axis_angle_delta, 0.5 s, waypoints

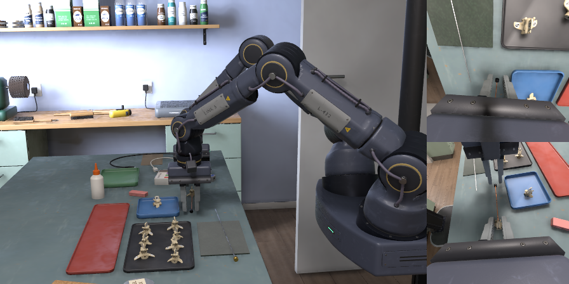R 515 -236 43, 3 72 -70, 100 -5 0, 16. L 521 -84 23, -1 -6 -100, 100 -4 0, 22. Base. Camera 535 1173 499, -6 -97 -23, -100 7 -2

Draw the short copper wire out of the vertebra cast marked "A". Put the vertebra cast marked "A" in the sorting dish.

right position: 0.0 0.6 -0.5
left position: -0.1 -0.1 -0.9; rotation: -0.40 -0.90 -0.16 0.1
base: 0.0 0.0 0.0
